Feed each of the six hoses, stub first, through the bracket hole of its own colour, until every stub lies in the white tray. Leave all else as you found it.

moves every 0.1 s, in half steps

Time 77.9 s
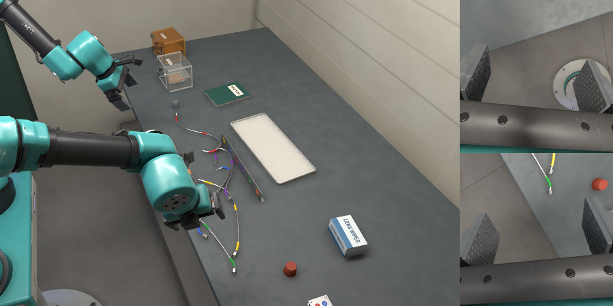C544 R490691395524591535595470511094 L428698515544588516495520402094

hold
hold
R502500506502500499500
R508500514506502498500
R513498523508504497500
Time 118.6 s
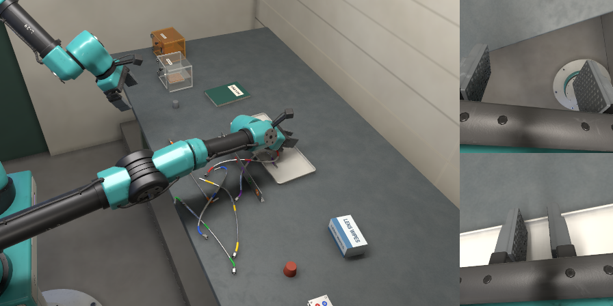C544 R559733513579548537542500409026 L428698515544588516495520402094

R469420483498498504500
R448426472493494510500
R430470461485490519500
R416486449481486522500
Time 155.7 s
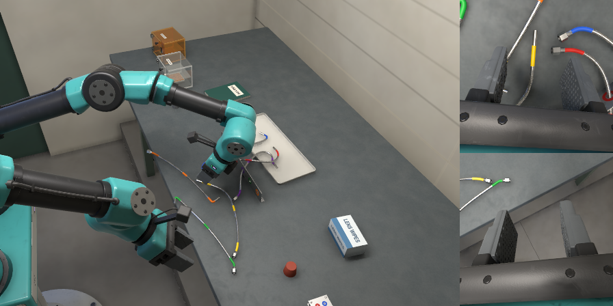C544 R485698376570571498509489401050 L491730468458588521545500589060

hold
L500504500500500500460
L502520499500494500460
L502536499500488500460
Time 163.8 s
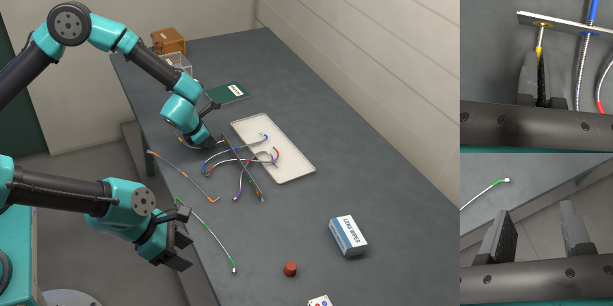C544 R485698376570571498509489401050 L493738509553581524542500409004

L516494508506500485500
L519496508506500485500
L520498510506498488500
L519500511508498484500
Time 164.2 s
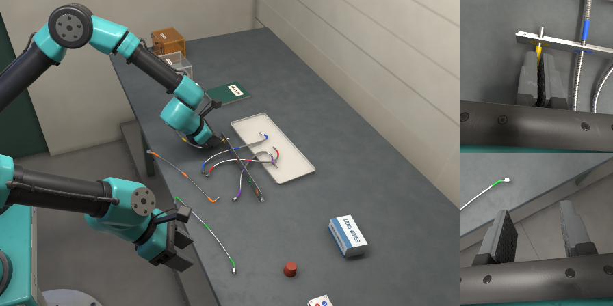C544 R485698376570571498509489401050 L497738511561574528542500409004

L516502508511500479500
L512500503508500484500
hold
hold
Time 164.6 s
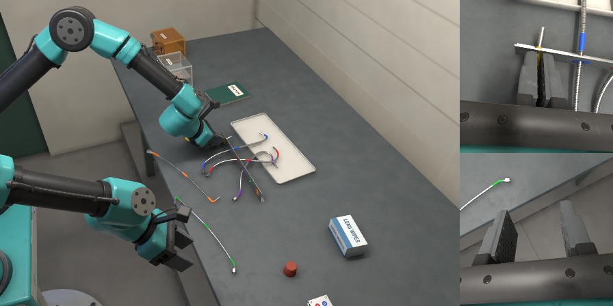C544 R485698376570571498509489401050 L499738512567567531542500409004

hold
hold
L500500500500500500510
hold
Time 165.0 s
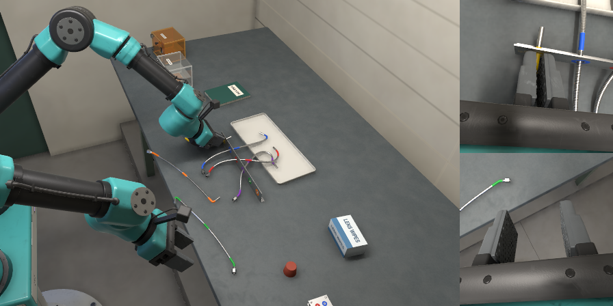C544 R485698376570571498509489401050 L499738512567567531542500409010

hold
hold
hold
hold
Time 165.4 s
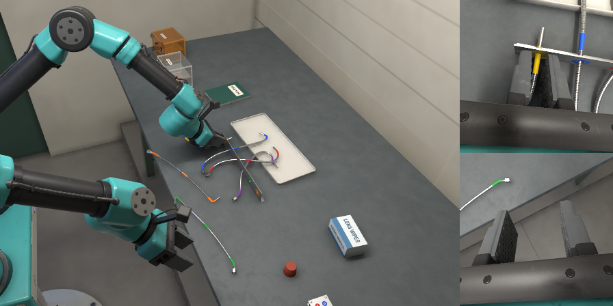C544 R485698376570571498509489401050 L499738512567567531542500409014

hold
L500474500500500500512
L501450502
L512450506496500508500
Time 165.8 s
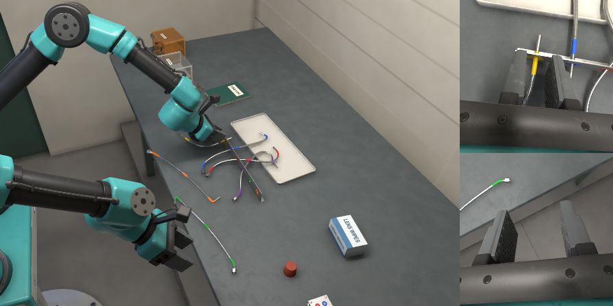C544 R485698376570571498509489401050 L499731512567568531542500409026

L524466509493502518500
L534478514491502522500
L541496517488502524500
L543510520487504525500
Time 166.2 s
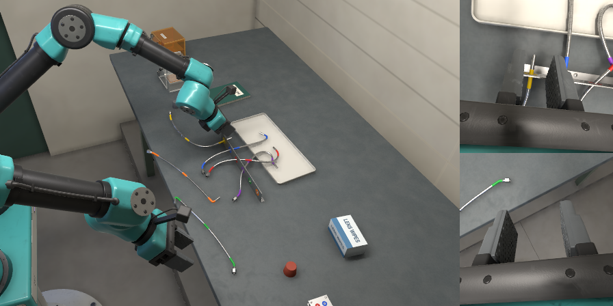C544 R485698376570571498509489401050 L507727515555580525541501409026

L535522516489504521500
L519534508493502510500
L507542502
L501544502
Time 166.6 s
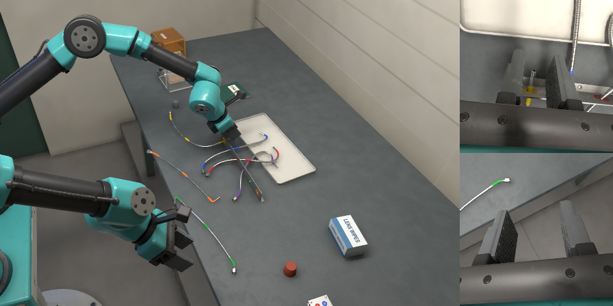C544 R485698376570571498509489401050 L511735517549585521540500408026

L500534500500500500500
L500518500
hold
hold
hold
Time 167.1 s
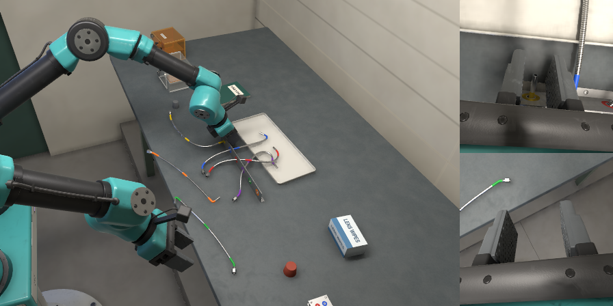C544 R485698376570571498509489401050 L511738517549585521540500408026

L500500500500500500474
hold
hold
hold
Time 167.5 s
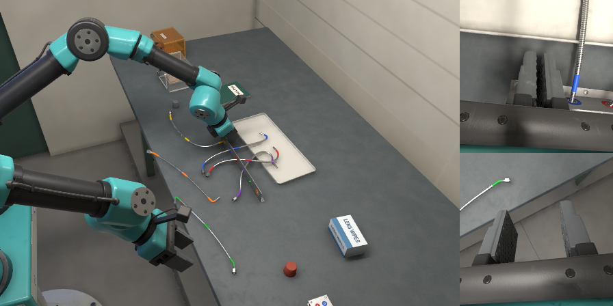C544 R485698376570571498509489401050 L511738517549585521540500408005

hold
hold
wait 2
L508492504500494500500
L517486509501488502500
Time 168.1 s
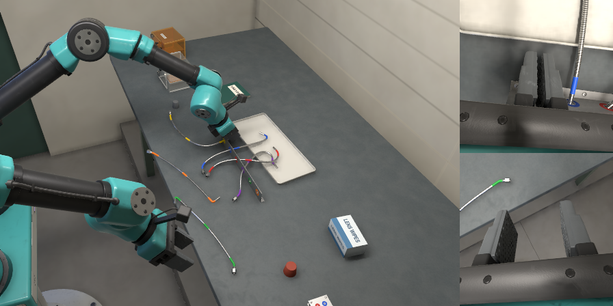C544 R485698376570571498509489401050 L512737517548585523543500410005

L527482519503480500500
L532480529503474498500
L539484541505466496500
L543490553508460497500
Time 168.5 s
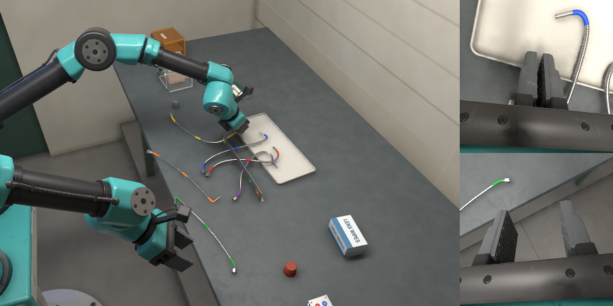C544 R485698376570571498509489401050 L520734525543584535561502421005

L544494554508456494500
L545494556508456491500
L544496552510460490500
L541500547511462489500
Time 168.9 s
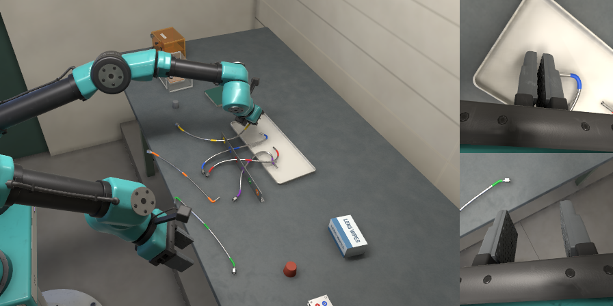C544 R485698376570571498509489401050 L529732537534579551583501444005

L530516533508472491500
L518532517506484495500
L508526507
hold
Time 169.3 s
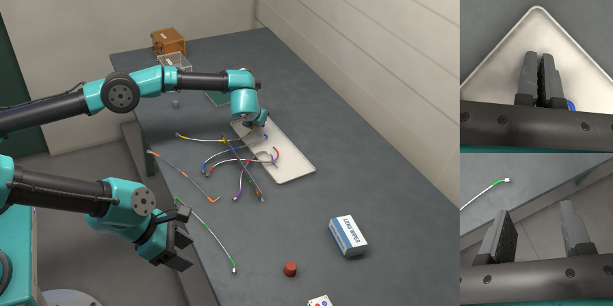C544 R485698376570571498509489401050 L533737540531576558588500453005

hold
hold
hold
L500500500500500500521
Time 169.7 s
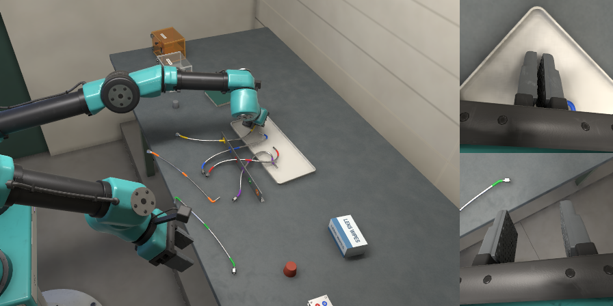C544 R485698376570571498509489401050 L533737540531576558588500453005

hold
hold
hold
hold
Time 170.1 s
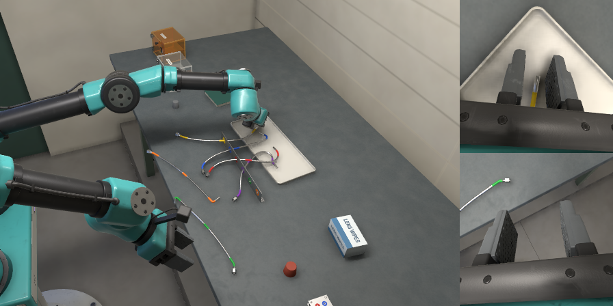C544 R485698376570571498509489401050 L533737540531576558588500453026

hold
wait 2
R500500500500500500494 L489456496500500500529
L477416487499498498500
L465414464492496499500
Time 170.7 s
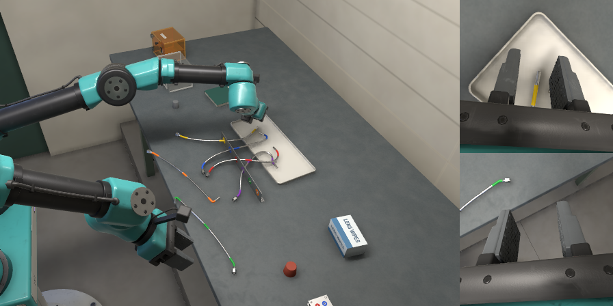C544 R485698376570571498509489401044 L530728539531575558588499453040

L454450440484494502500
L443472423481490502500
L440494415478488504500
L439504413476488505500
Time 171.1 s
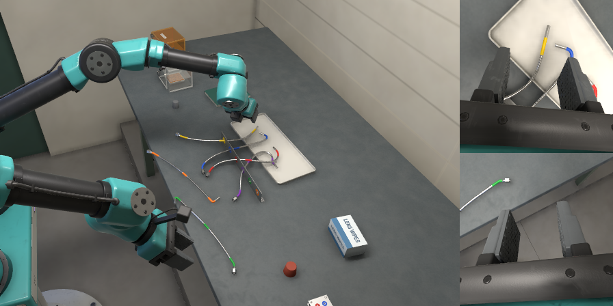C544 R485698376570571498509489401044 L519721524527583549591495459055

R502502503501504502500 L439504411475486504500
R518514517506522508500 L439504411478486504500
R534528532511542514500 L439502411478486504500
R542536541512554516500 L439504411476486505500
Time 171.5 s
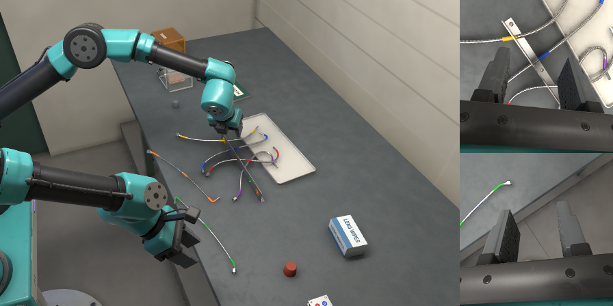C544 R489701379565576491493494400044 L505721504520590538595491470055

R539536541511558514500 L439504411476486505500
R538536539509558511500 L440506412478486507500
R538534539505558506500 L439504411478486507500
R537534542502558503500 L437504407476486508500
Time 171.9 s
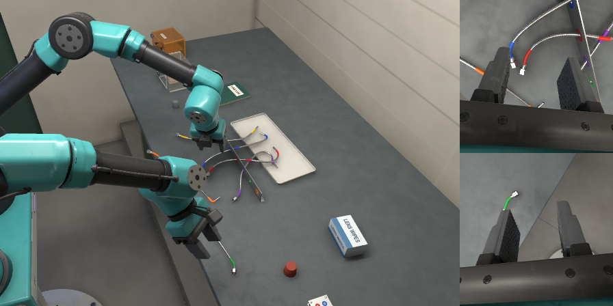C544 R497709388549582471451498413044 L492722485513596524598491482055

R534534542500558503500 L438502409479486509500
R536534543497558500500 L441504409479484509500
R534536544494558495500 L440504408479484509500
R531542547491556492500 L439508411480486510500
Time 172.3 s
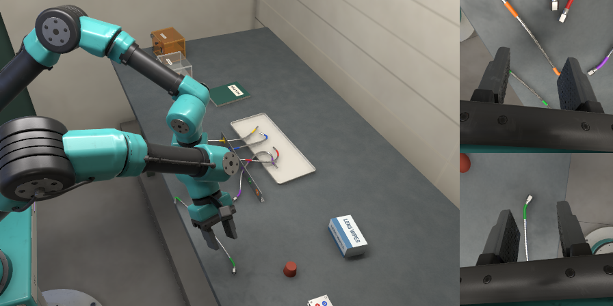C544 R505716397532581451418497442044 L478722465506599511600495494055

R526552548490550490500 L443516415480486510500
R516566543494534492500 L460544438485490507500
R503572533496516495500 L479564466491494504500
R499550518 L491550484
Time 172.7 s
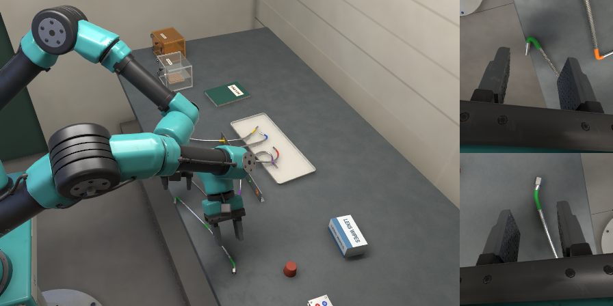C544 R508730406522577440406500466044 L469731452500600501600500502055

R498516507
R500500500500500500500
hold
hold
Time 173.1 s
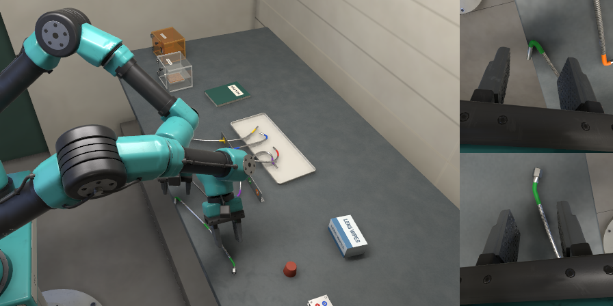C544 R508732407521576439406500467044 L469733452500600500600500502055

R501508492500500500480 L497508490500508500460
R501518484 L493518480500516500500
R501524482 L492520476500520500500
R501522484 L493518478500520500500
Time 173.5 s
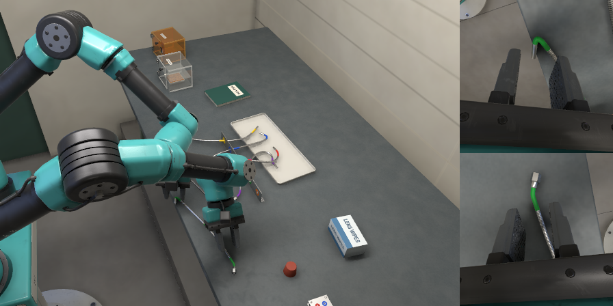C544 R508735405521576439406500467025 L468736448500600500600500493031

R500520490 L493520475500520500500
R500518497 L493520478500518500500
R500518500 L493520485500512500500
R500518500 L497520492500506500500
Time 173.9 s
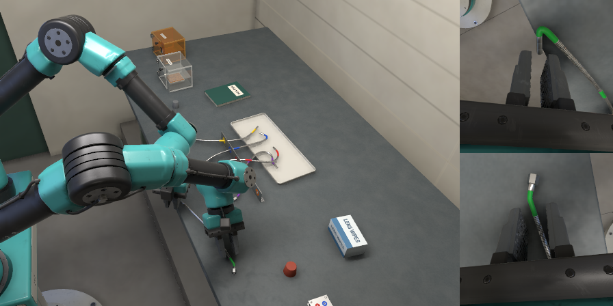C544 R508739403521576439406500467024 L466740444500600500598500480015

L500522497
L500520500
L500512500
hold
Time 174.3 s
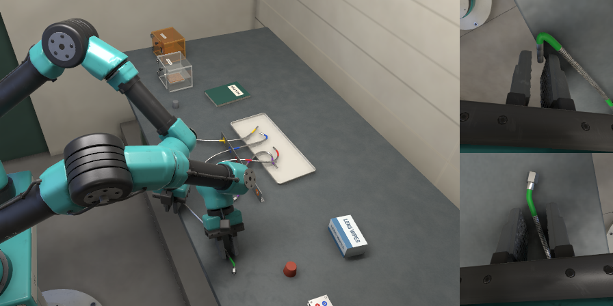C544 R508740403522576439406500467024 L466743443500600500598500479014

hold
R499504498500500500476 L500502500500502500486
hold
R502504499 L499502498500500500500
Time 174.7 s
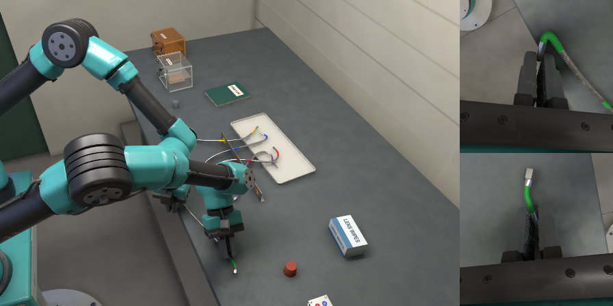C544 R508740403522577439406500467006 L467743443500600500598500478005

hold
hold
hold
hold
hold
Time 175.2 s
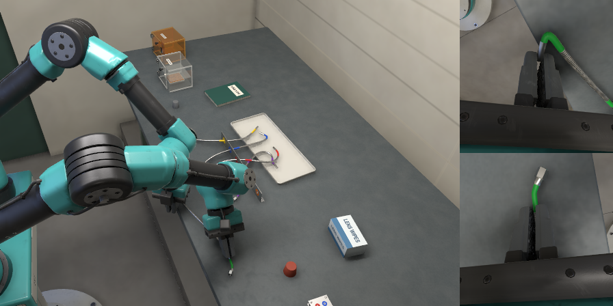C544 R508740404522577439406500467004 L466743443500600500598500479005

L490496507500534500500
L483490513500570500500
L480486513500580500500
L480488513500582500500
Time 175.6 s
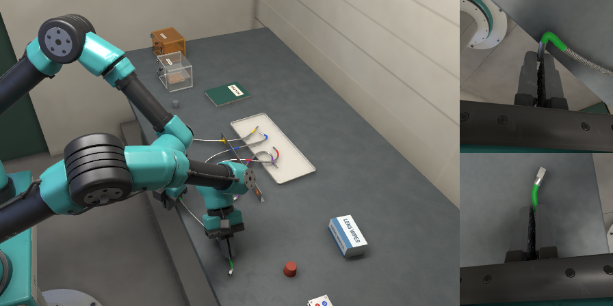C544 R508740404522577439406500467004 L463742445500600500581500442005

L482490516500584500500
L486496521501582502500
L488498524501582502500
L489500526500582500500
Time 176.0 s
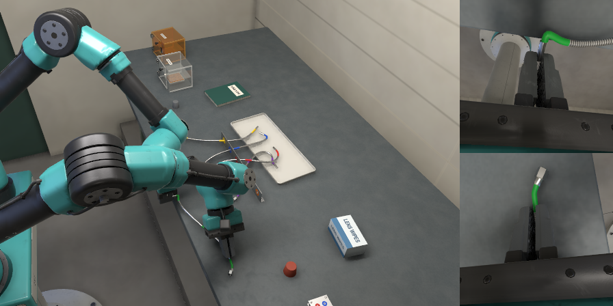C544 R508740404522577439406500467004 L460740449500600500532500405005

L494500525500584500500
L499500526500582500500
L503500528500582500500
L503500528500582500500
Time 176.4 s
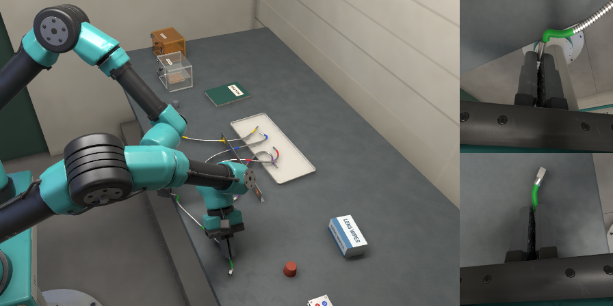C544 R508740404522577439406500467004 L460741455500600500470500404005

L508500527500584500500
L513500523500582500500
L515500523503582500500
L514500522503578500500
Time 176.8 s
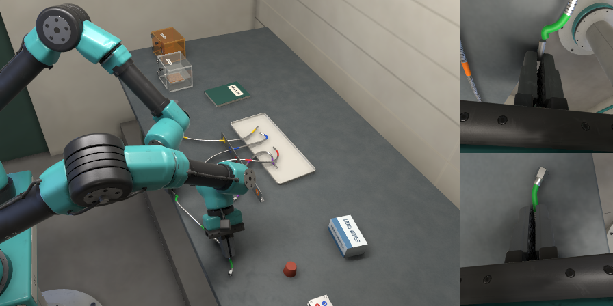C544 R508740404522577439406500466004 L462741460500600500420500439005

L509500516500552500500
L502500509500520500500
R500504497 L498500504501508502500
L498500504501506502500
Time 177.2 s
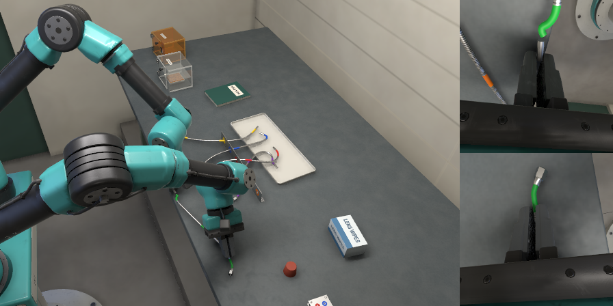C544 R508740404522577439406500466004 L464741461501600500408500461005

L500500503501504502500
L500500503501504502500
L500500503501504502500
L498500504500504500500
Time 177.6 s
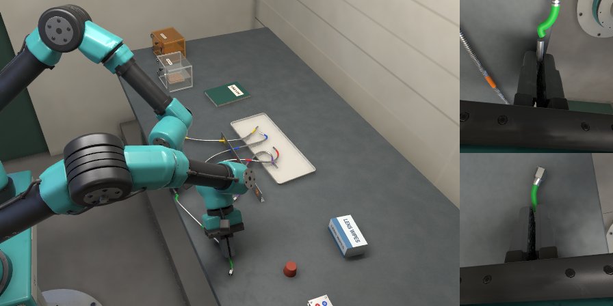C544 R508740404522577440406500466004 L464740461500600500407500463005

L498500504500504500500
L498500504501504502500
L500502503501504502500
L500502503501506502500
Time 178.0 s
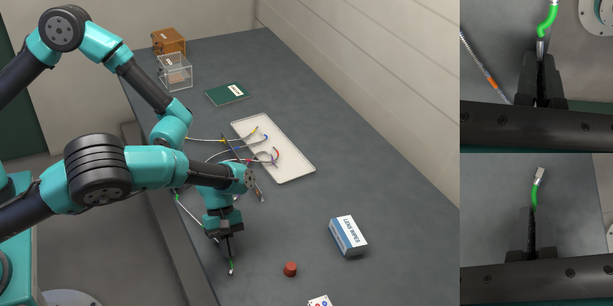C544 R508740404522577440406500466004 L464741462500600500406500466005

hold
L500500503500504500500
L500500503500504500500
L498500504501504502500
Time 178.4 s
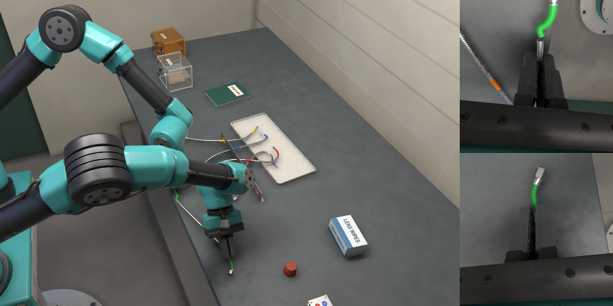C544 R508740404522577440406500466004 L465741462501600499405500469005

hold
hold
hold
L500500503500502500500
L500500503500504500500
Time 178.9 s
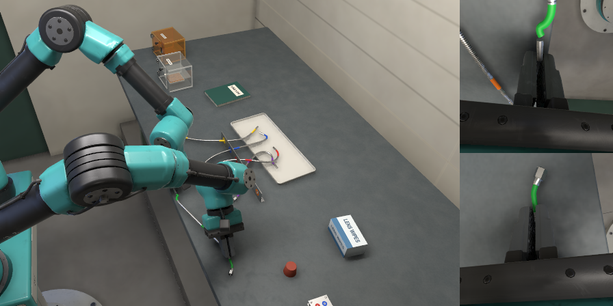C544 R508740404522577440406500466004 L465741462501600499404500471005

L500500503501506502500
hold
L500500503501504502500
L500500503500506500500
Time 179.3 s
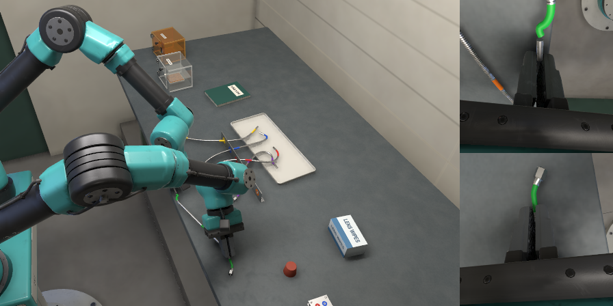C544 R508740404522577440406500466004 L465740462500600500404500474005

hold
L500502503501504502500
L500502503501504502500
L500500503501504502500
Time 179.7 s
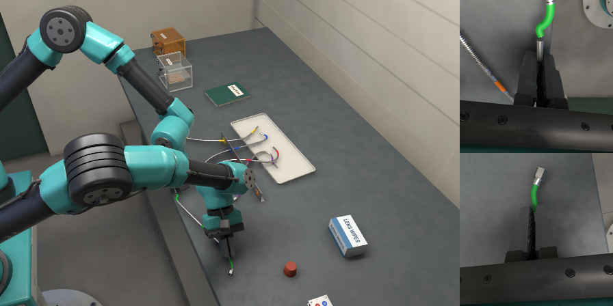C544 R508740404522577440406500466004 L465741462500600500403500477005

L498500504500504500500
L500500503500506500500
L501500504
L500500503501504502500
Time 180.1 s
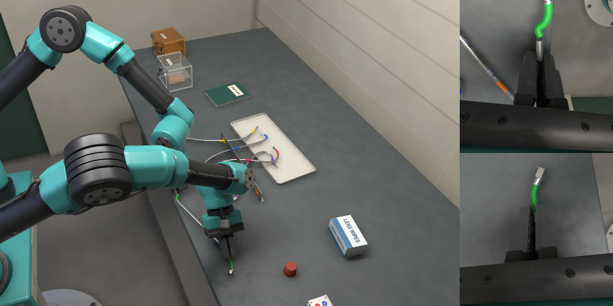C544 R508740404522577440406500466004 L466740462500600499402500480005

L500502503501504502500
L500502503501506502500
hold
L500500503502504499500
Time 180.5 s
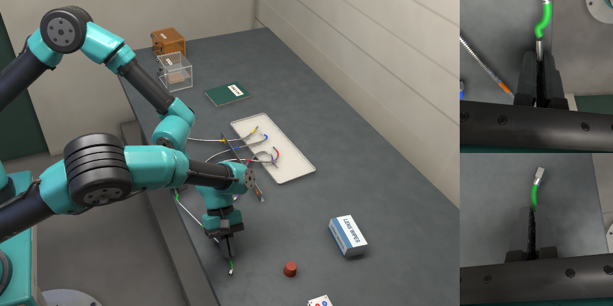C544 R508740404522577440406500466004 L466741462500600499401500483005

L500500503502504499500
L500500503501506502500
hold
L500500503501504502500
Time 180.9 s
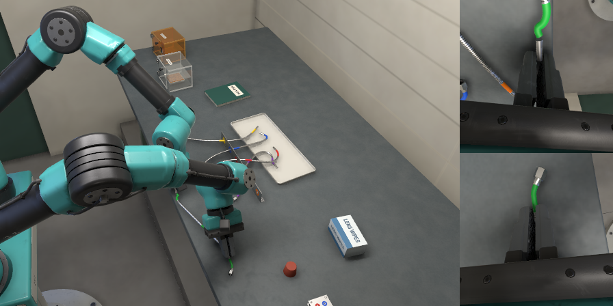C544 R508740404522577440406500466004 L466740462500600500401500486006

L498500504500504500500
L498502504500506500500
L500502503
L500502503501504502500
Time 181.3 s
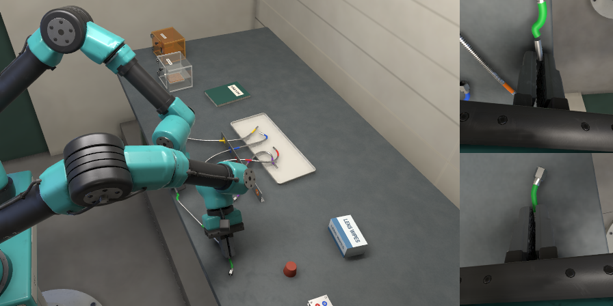C544 R508740404522577440406500466004 L466741463501600500401501489006

L500500503501504502500
L502500503501510502500
L512500503500542500500
L524502502500576500500
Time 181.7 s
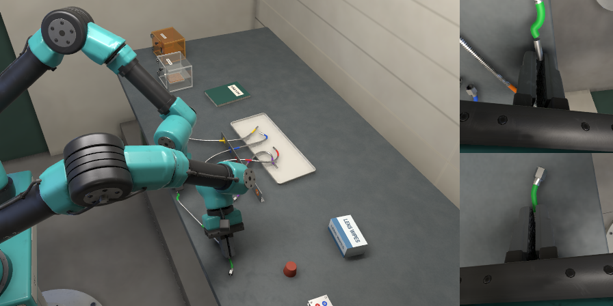C544 R508740404522577440406500466004 L468740463500600500400500504006

L530506500501590502500
L528508494500584500500
L516506495500548500500
hold
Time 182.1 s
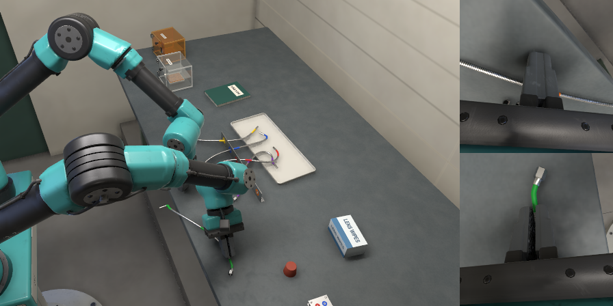C544 R508740404522577440406500466004 L473742462500600500417500556000

hold
R500500500500500500500 L500500500500500500500
hold
hold
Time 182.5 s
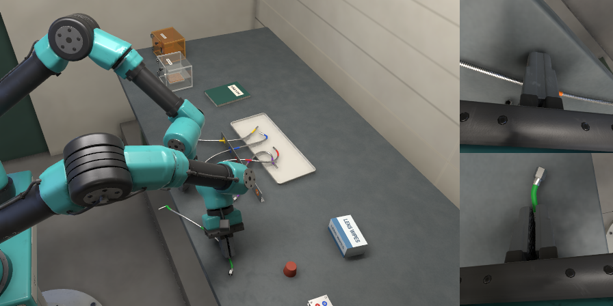C544 R508740404522577440406500466004 L473742462500600500417500556000

hold
L500500500
R500498500 L500498500500498500540
R502476499 L498482504498482501540
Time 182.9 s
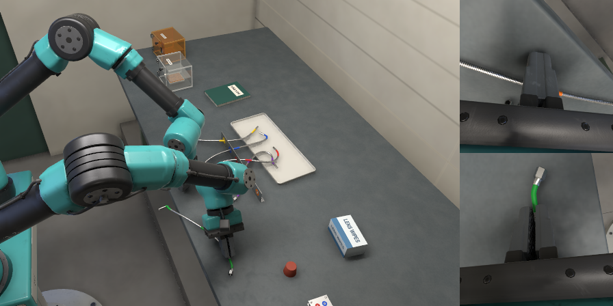C544 R508740404522577440406500466004 L473742462500600500417500556000

R503448498503502500500 L495462506496460501540
R504432499504504502500 L494454509496446498535
R504430499 L496460508497444500500
R503428498503502500500 L500466507498444497500
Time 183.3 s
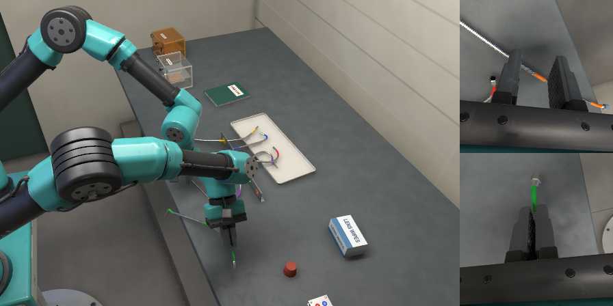C544 R509727403520578440405500468004 L472733464500600497403501523036

R503430498503502500500 L503474508499446496500
R503432498503504500500 L503480508501446494500
R506432498503504500500 L506482508501444494500
R510430497501506502500 L506484508500444493500
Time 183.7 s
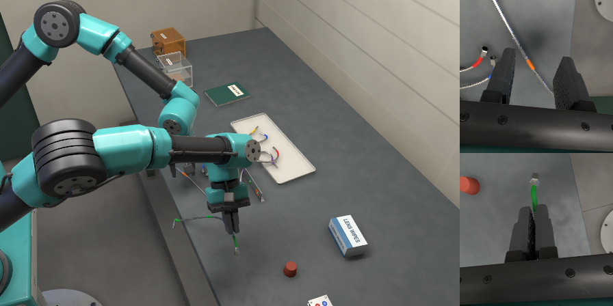C544 R509712403518579442405500470004 L473728466505600498402505482044

R516432501498508501500 L506486508498446491500
R518432501497508500500 L506486508500446490500
R520434500497508500500 L504486509498446491500
R522434499496510498500 L506488511497446490500
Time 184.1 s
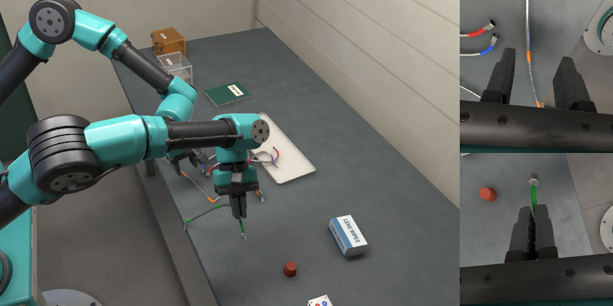C544 R513697403514579440403500476004 L474725467512599501418511444044

R523436500496510498500 L506488511497446490500
R524434499496510498500 L506488511496446488500
R523436500496508498500 L504488512495446486500
R516458501497506500500 L503488513493446488500
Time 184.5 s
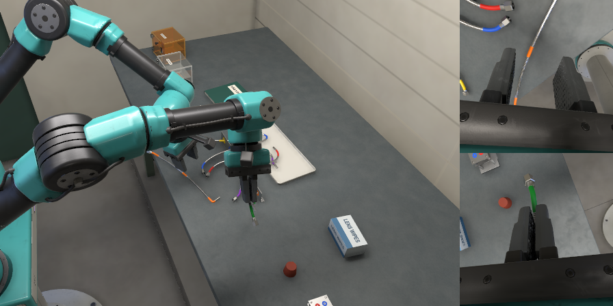C544 R518683403511577437401500483004 L475723470520598505449514415044

R506484501 L501488512493446488500
L501488512492446486500
L500488513492448486500
L500488513489448486500
